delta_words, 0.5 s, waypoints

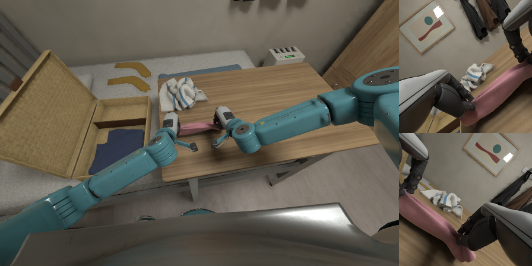R 73 508 372, -16 93 34, -15 -36 92, 0, tips 14 32 125, 22 47 125, 3 48 126. L -92 505 344, 6 93 38, 15 36 -92, 0, tips 16 -34 125, 22 -50 126, 4 -49 126. Base. Head -5 58. Camera 838, 0 85 53, 100 0 0

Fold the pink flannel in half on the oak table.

R right 6 down 28 near 37 tipaway 2t507540481i496477487m502486492 L right 5 down 29 near 37 tipaway 2 tipleft 1 close 1t504462481i495527485m502513492 B500500500 E499500
